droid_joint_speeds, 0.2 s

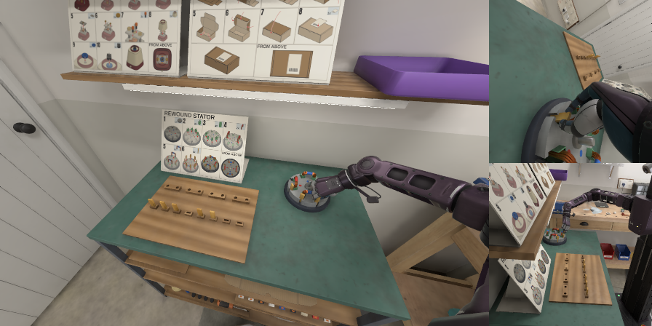R joints 93 71 -114 83 135 -52 -107, 488 -337 930, 33 -2 -94, 0 100 -3, 6, tips 14 25 104, 13 51 105, 6 38 56, -9 35 50, -18 34 45. Torso joints 688. Base. Head -7 39. Camera 136 -14 1420, 77 -10 -63, -13 -99 0

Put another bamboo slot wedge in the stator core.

[-0.01, -0.01, 0.00, -0.01, 0.01, 0.00, -0.01, 1.00, 0.000, -0.007, -0.001, -0.004, 0.006, 0.002, 0.000, 0.000, 0.000, 0.000, 0.000, 0.000, 0.000, 0.000, 0.000, 0.000, 0.000, 0.000, 0.00, 0.00, 0.00]
